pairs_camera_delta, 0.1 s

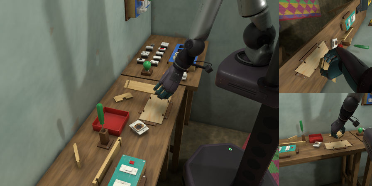R 106 -9 983, -32 30 90, -37 84 -41, 33, tips 14 23 124, 22 70 126, 4 70 125, -12 65 121, -28 66 109. Camera 682, -2 -80 -60

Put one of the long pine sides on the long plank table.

position x=+11 y=+27 z=-39 rotation rx=+13.1 ry=-0.4 rz=+3.4 grip=-15 thumb thumb_x=+3 thumb_y=+20 thumb_z=-5 index index_x=-1 index_y=-15 index_z=-4 middle middle_x=+0 middle_y=-5 middle_z=-2 ring ring_x=+0 ring_y=-1 ring_z=+0 little little_x=+0 little_y=+1 little_z=+0
